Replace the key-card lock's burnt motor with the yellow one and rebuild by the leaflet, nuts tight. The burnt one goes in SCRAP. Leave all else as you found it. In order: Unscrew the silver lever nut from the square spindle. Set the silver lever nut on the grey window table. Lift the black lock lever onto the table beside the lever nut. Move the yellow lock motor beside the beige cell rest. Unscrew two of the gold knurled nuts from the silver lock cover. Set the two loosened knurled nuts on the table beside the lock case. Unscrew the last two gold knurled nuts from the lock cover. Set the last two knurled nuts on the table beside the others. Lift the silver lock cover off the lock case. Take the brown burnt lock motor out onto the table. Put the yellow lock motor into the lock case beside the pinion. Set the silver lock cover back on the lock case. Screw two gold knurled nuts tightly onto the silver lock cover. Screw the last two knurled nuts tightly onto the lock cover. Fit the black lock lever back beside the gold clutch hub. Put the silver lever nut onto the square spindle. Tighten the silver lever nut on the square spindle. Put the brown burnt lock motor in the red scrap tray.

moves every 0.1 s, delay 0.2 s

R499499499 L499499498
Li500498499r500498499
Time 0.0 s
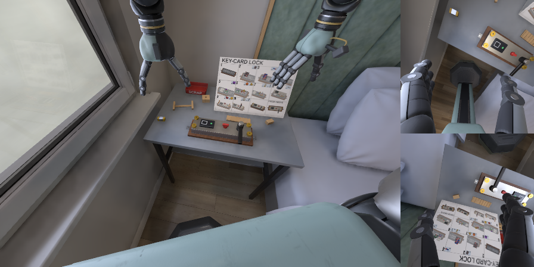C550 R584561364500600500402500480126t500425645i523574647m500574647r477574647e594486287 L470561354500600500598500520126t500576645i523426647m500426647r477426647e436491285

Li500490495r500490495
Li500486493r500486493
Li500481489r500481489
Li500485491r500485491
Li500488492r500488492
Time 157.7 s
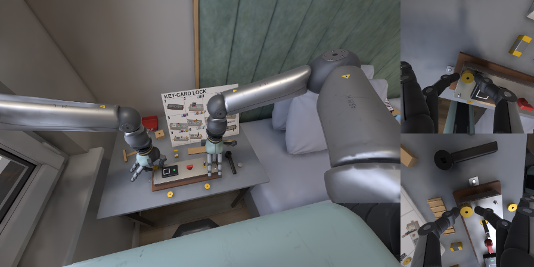C550 R514646335500600500500500400027t500477645i523599632m500521647r477603629e578540330 L447647321500600500590500544027t500523645i523399630m500478647r477397629e390536292

R500499499 L501499499
hold
hold
Rt500504500i500503497m500496500 Lt500497500i500499499m500504500
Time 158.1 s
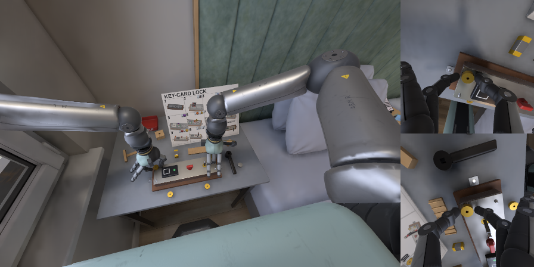C550 R514646335500600501499501400027t500477645i523599632m500521647r477603629e578540330 L447647321500600500590500544027t500523645i523399630m500478647r477397629e390537292

Rt500503499m500495499r500499501 Lt500498500m500504499
Rt500509497i500501499m500486495r500496504 Lt500492498i500501501m500513496r500503503
Rt500502499i500504497m500497499r500500501 Lt500498500i500498498m500502500r500501500
Rt500509497i500502498m500488496r500498502 Lt500497499i500498498m500505499
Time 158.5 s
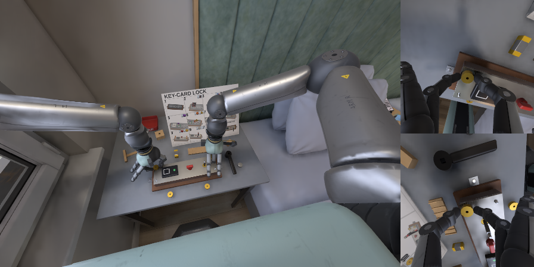C550 R514646335500600501499501400022t500479645i523599633m500519647r477602629e578540330 L447647321500600500590500544022t500521645i523399631m500481646r477397629e390537292

Rt500516494i500499501m500478490r500496503 Lt500490497i500501501m500516494r500502502
Rt500519492i500494505m500473487r500493506 Lt500483493i500504504m500526488r500503503
Rt500518493i500494505r500493505 Lt500482493i500507505m500527487r500505504
Ri500493505r500494505 Li500507506r500507505
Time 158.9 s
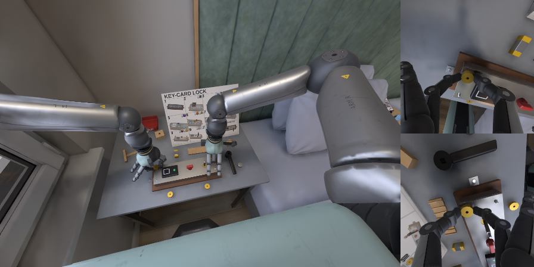C550 R514646335500600501499501400019t500481644i523599632m500517646r477598633e578540330 L447647321500600500590500544019t500520644i523400632m500483646r477402633e390536292

R500498499i500494504r500493505 L500497499i500507505r500506504
R500497499500496500500i500496503r500493504 L500497499500496500500i500507504m500525488r500505504
R500498499500488500500i500494503r500496503 L500498499500489500500t500484494i500506504m500525489r500506504
R500499499500476500500i500495503r500497502 L500497499501477500500i500506503m500524489
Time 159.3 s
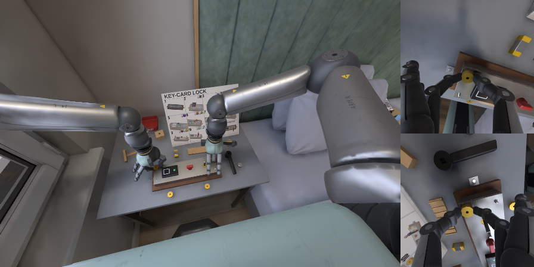C550 R514646335500600501500501400018t500481644i523591639m500517646r477590639e578540330 L447647321500600500589500545018t500519644i523409638m500484646r477409638e390536292

R500499498499462500500r500497502e495493500 L500497500501463501500i500506503m500523490r500503502
R501499498499453500500i500496502r500499500 L500498500500455500500t500485494m500522490r500502501
R500499499500450500500 L500498499500453500500t500486495i500505502m500521491
R500499499500449500500r500499500e493490499 L500497499500452500500t500487495i500505502m500520491e498506500
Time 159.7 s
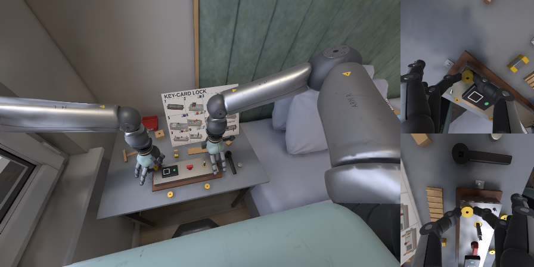C550 R514646335500600500542500409018t500481644i523586642m500517646r477586642e577538330 L447647321500600500563500577018t500519644i523417643m500483646r477414642e389538292

R500499499500449500500i500497502r500496502 L500498499500452500500t500488495m500519492r500501501
R501498499500450500500 L499498499500452500500t500488496m500518493r500502501
R501499499500450500500r500496502 L499497499500452500500t500489496m500517493r500501500
R500498499500461500500i500500499r500497501e493492499 L500497499500464501500r500498499
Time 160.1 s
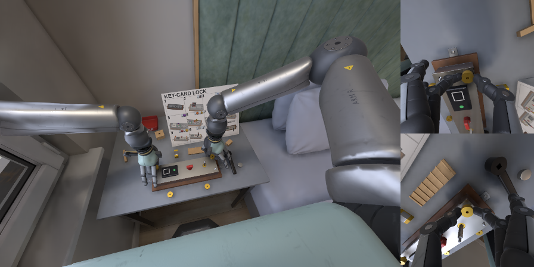C550 R514646335500600500593500464018t500481644i523582644m500517646r477583643e575533329 L447647321500600500497500600018t500519645i523422645m500483646r477415642e388542291

R500497499500481500500 L500496499500482501500m500516493r500501500
Ri500500499r500497501 Lt500490496r500501500
R500498499500500500500i500497501 L499496499m500515494r500500499
Lr500502501
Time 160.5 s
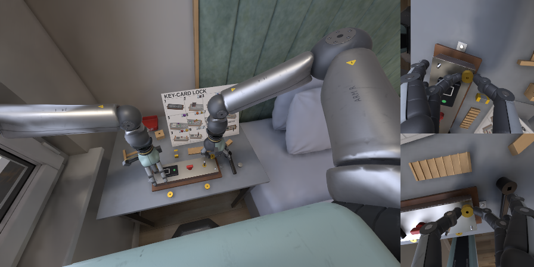C550 R514645335500600500600500508018t500481644i523580644m500517646r477580644e574530329 L447646321500600500455500590018t500520645i523422645m500483646r477416643e387544291

Lr500504502
hold
Rt500520491m500469484 Lt500495498m500508497r500501500
Rt500521491m500468484 Lt500501500m500501500r500497498
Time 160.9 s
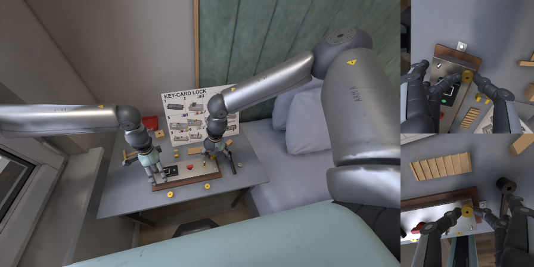C550 R514645335500600500600500508018t500481644i523578645m500517646r477578645e574530329 L447646321500600500456500590019t500519645i523422645m500483647r477419644e387544291

Lm500499500
Lt500501500
Lt500501500m500500499
Rt500520492m500469485 Lt500502500m500499500
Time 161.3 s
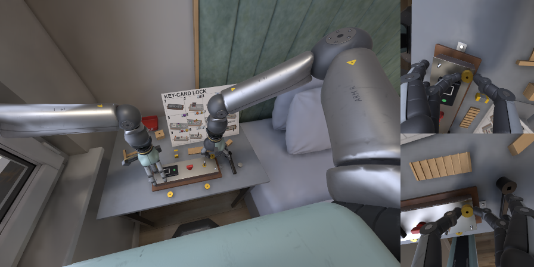C550 R514645335500600500600500508018t500482644i523578645m500517646r477578645e574530329 L447645321500600500456500590022t500521645i523422645m500481647r477417643e387544291

Lt500503500m500498500
Rt500519492m500471485 Lt500502500m500498500
Rt500518492m500472486 Li500497499m500498500r500497499
Rt500516493m500473487 Li500488494r500490494
R500493499m500474488 L501500499500511500500i500486492r500486491e501496501
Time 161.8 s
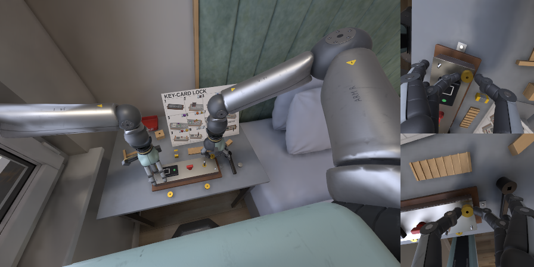C550 R514645335500600500600500508018t500482644i523578645m500517646r477578645e574530329 L447645321500600500456500590026t500523645i523422645m500479647r477417642e387544291

R500483499t500516494 L501501499500529500500i500486492r500487491
R503479490t500515494m500475489 L501501499500541500500i500487491r500491493
R507482474500502500500 L500501499500544500500i500490492r500495495
R509489460500503500500 L500502499500545499500r500497497e503493501
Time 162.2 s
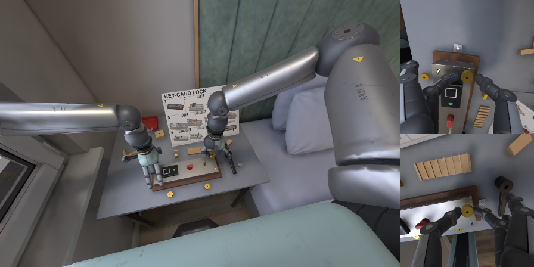C550 R514640334500600501600500507018t500481644i523578645m500517646r477578645e575528328 L447646321500600500483500599027t500523645i523406636m500478647r477402633e387543291

R510496453500504500500m500476489 L500502499500545499500
R511507452500504500500t500514494e498504501 L503501500501535500500i500496496r500498499
R509519456500504500500 L508499503501517500500
R507530466499504500500e492529511 L513499505
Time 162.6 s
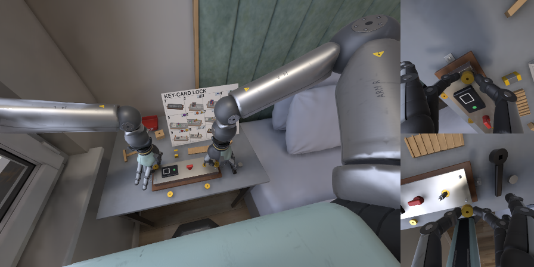C550 R518637317500600501600500503018t500481644i523578645m500517646r477578645e579525326 L447647321500600500547500588027t500523645i523402633m500478647r477398629e389540292

R504536481499503500500e495543511 L516499505
R502534493e497539508 L509499494m500504499
R501527498 L492499475i500496496m500507498
R500518499 L483498473
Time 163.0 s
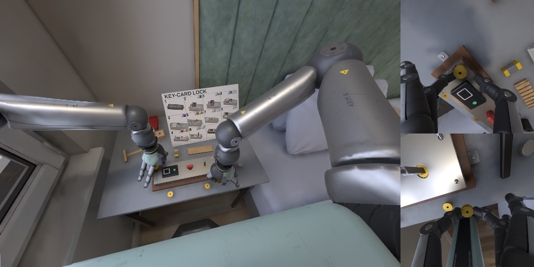C550 R521651305500600500600500498018t500481644i523578645m500517646r477578645e576536330 L452647322500600500555500584033t500523645i523402633m500473648r477397629e393539295

R499512498 L487499492500500500500m500501500
R500508498 L491500506
R501506499 L488500510t500494499i500496496
R500503500 L483500507t500493499
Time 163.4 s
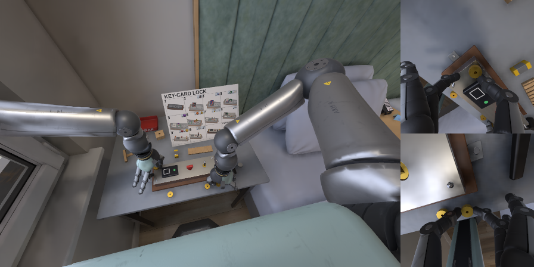C550 R521659305500600500600500498018t500481644i523578645m500517646r477578645e575545332 L448647317501600501555499584032t500528646i523402633m500478646r477397629e388540291

L480501499t500492498
L490500504t500491498i500494494
Rt500516494m500474488 L510500520t500491498
L520499523t500493499i500496496
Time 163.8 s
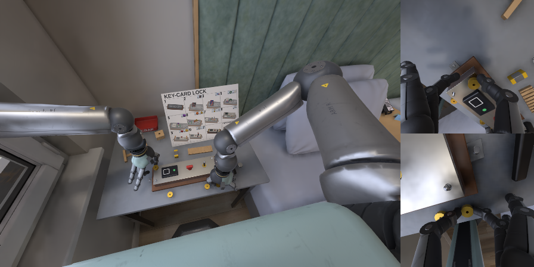C550 R521660305500600500600500498018t500481644i523578645m500517646r477578645e575546331 L441647320500600500554500584031t500527646i523402633m500478647r477397629e385539288

L515499506t500501500i500496496
L506499490500508500500t500503501
L503499483500522499500t500504501i500496496m500503499e499494498
L501499486501532500500m500504499e499493498
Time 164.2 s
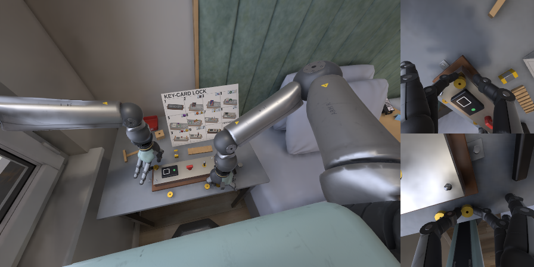C550 R521660305500600500600500498018t500481644i523578645m500517646r477578645e575546331 L446647325499600500556501583028t500520644i523402633m500474647r477397629e390540293

L500499494500535500500e502493500
L500499498500528500500
L500499500500514500500i500496496
hold
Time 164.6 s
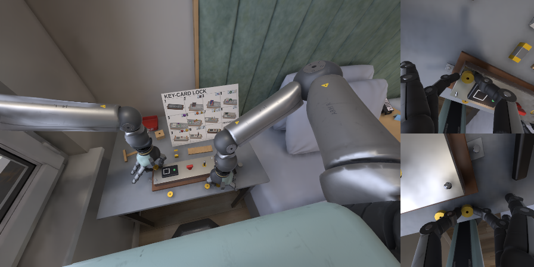C550 R521660305500600500600500498018t500481644i523578645m500517646r477578645e575546332 L447647321500600500587500550027t500523645i523402633m500478647r477397629e390537293

Rt500515494m500475489
hold
Rt500508497m500487495 Lt500496500i500495496m500503500
Rt500501500m500499500 Lt500498499m500503499
Rt500499500m500501500 Lt500492497i500498498m500512496r500502502
Lt500497500i500497497m500502500r500501500
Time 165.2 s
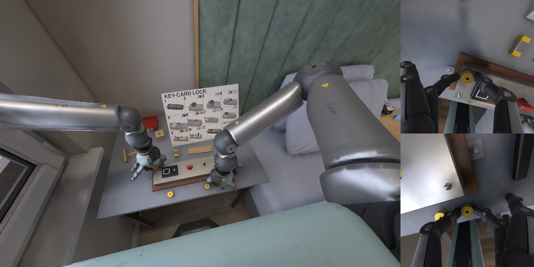C550 R521660305500600500600500498019t500481644i523578645m500517646r477578645e575546331 L447647321500600500590500544026t500523645i523402633m500479647r477397629e390536293

Rt500499500 Lt500496499i500498498m500505499
Rt500499500m500500499 Lt500489496i500500499m500516494r500502502
Rt500496500m500503500 Lt500483493i500503503m500526488r500503503
Rt500496500m500504500 Lt500483493i500505504m500526488r500505504
